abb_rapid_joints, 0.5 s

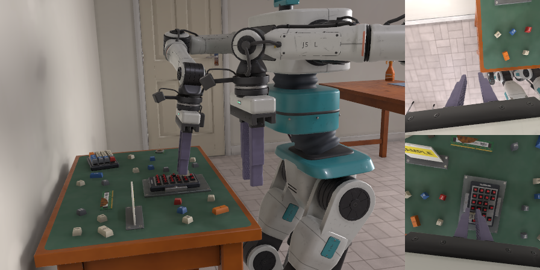R joints 92 -3 -104 89 -96 76 -84, 412 80 839, 14 -1 -99, -6 -100 0, 16. L joints 97 91 -96 123 91 -91 32, 330 410 912, 0 0 -100, 0 -100 0, 33. Torso joints 340. Base. Camera 607 1160 1181, -22 -95 -22, -97 24 -4
T_ROB_R: MoveAbsJ [91.9,-2.6,-104.5,88.5,-96.0,76.3,-83.9], vmax, fine, tool0;
T_ROB_R: g_MoveTo 16.1;
T_ROB_L: MoveAbsJ [97.4,90.7,-96.2,122.7,90.6,-91.4,32.1], vmax, fine, tool0;
T_ROB_L: g_MoveTo 32.8;
Set_torso [339.8];
Set_base [0.0,0.0,0.0];

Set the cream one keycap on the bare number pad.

T_ROB_R: MoveAbsJ [91.1,-2.7,-105.5,88.8,-97.4,75.3,-83.0], vmax, fine, tool0;
T_ROB_R: g_MoveTo 22.1;
Set_base [-0.2,0.0,0.0];
